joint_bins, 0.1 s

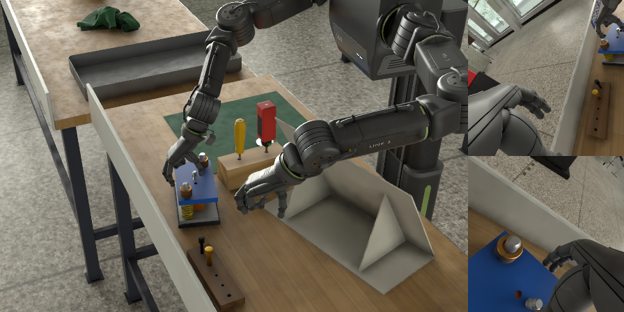R joints 73 5 -104 63 56 -61 80, 579 24 94, -22 5 -97, 97 -12 -22, 66, tips 12 1 105, 20 80 105, 5 79 105, -9 35 51, -18 34 46. L joints 105 79 -111 84 115 -52 -38, 524 447 295, -1 0 -100, -83 56 0, 56, tips 12 -5 105, 20 -74 106, 5 -74 106, -8 -34 56, -18 -33 50. Torso joints 897. Base. Camera 873 1370 1093, -25 -79 -56, -95 31 -1

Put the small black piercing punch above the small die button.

131 129 129 132 129 125 128 204 128 128 128 128 128 128 128 128 128 128 129 129 128 127 129 131 128 128 132 122 128 139 179 128 128 128 128 128 128 128 128 128 128 128 128 128 128 128 128 128 128 128
